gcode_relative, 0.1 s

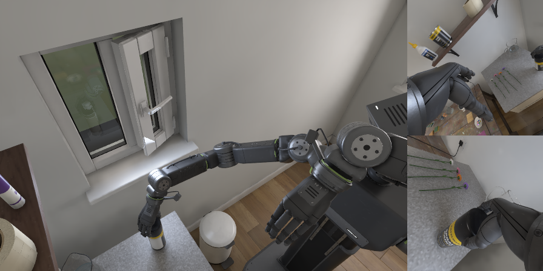R 598 -400 178, 0 0 -100, 87 50 0, 59, tips 13 5 104, 18 76 105, 3 76 105, -11 69 102, -23 71 92. L 408 -44 645, 0 0 -100, -100 0 0, 81, tips 13 10 103, 18 -89 104, 3 -90 105, -11 -90 102, -24 -88 86. Camera 689 47 1120, -40 -57 -72, -82 57 2

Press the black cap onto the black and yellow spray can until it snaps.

T1 G91 G1 X0.2 Y-0.6 Z-1.8 A0.0 B0.0 C0.0 S43.4
T2 G91 G1 X0.3 Y-0.2 Z-0.1
